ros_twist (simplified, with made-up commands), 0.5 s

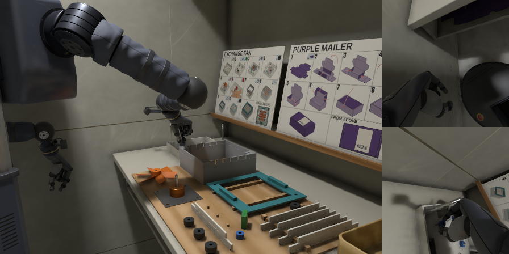R 581 -155 844, 5 -18 -98, 98 21 1, 4, tips 15 34 125, 16 61 126, 7 44 66, -10 42 59, -21 41 53. L 155 130 737, -40 4 -91, -92 -3 40, 10, tips 15 -29 125, 15 -64 125, 6 -44 74, -10 -40 66, -22 -39 60. Base. Camera -427 -875 1189, 81 54 -22, 55 -83 -3

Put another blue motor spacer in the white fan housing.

right_twist: {linear: {x: 0.001, y: 0.000, z: -0.041}, angular: {x: 0.00, y: 0.00, z: 0.00}}
right_gripper: {position: 0.007}
right_thumb: {thumb_x: -0.003, thumb_y: -0.018, thumb_z: 0.004}
right_index: {index_x: -0.002, index_y: 0.018, index_z: 0.005}
right_middle: {middle_x: 0.000, middle_y: 0.000, middle_z: 0.000}
right_ring: {ring_x: 0.000, ring_y: 0.000, ring_z: 0.000}
right_little: {little_x: -0.001, little_y: 0.000, little_z: -0.001}
left_twist: {linear: {x: 0.000, y: 0.000, z: 0.000}, angular: {x: 0.00, y: 0.00, z: 0.00}}
left_gripper: {position: 0.010}
left_thumb: {thumb_x: 0.000, thumb_y: 0.000, thumb_z: 0.000}
left_index: {index_x: 0.000, index_y: 0.000, index_z: 0.000}
left_middle: {middle_x: 0.000, middle_y: 0.000, middle_z: 0.000}
left_ring: {ring_x: 0.000, ring_y: 0.000, ring_z: 0.000}
left_little: {little_x: 0.000, little_y: 0.000, little_z: 0.000}
cmd_vel: {linear: {x: 0.000, y: 0.000}, angular: {z: 0.000}}
